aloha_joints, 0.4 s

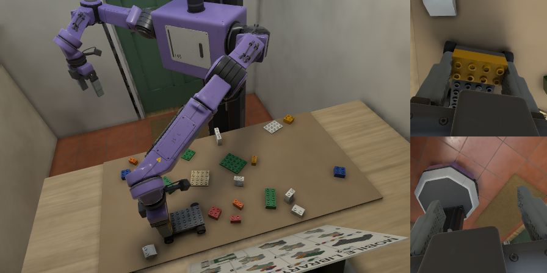R joints 146 80 40 125 -44 -109 76, 396 -331 180, 1 0 -100, 0 -100 0, 94. L joints 103 13 30 44 -13 -79 -9, 662 253 60, -1 0 -100, -67 -74 0, 62. Torso joints 701. Base. Camera 845 597 754, -55 -44 -71, -54 83 -10
[1.806, 0.229, 0.525, 0.765, -0.228, -1.379, -0.157, 0.66, 2.549, 1.391, 0.705, 2.178, -0.773, -1.910, 1.330, 1.00, 0.701, 0.000, 0.000, 0.000]

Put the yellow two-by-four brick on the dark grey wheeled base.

[1.838, 0.240, 0.514, 0.818, -0.238, -1.353, -0.150, 0.81, 2.552, 1.392, 0.706, 2.179, -0.770, -1.914, 1.332, 1.00, 0.700, 0.000, 0.000, 0.000]
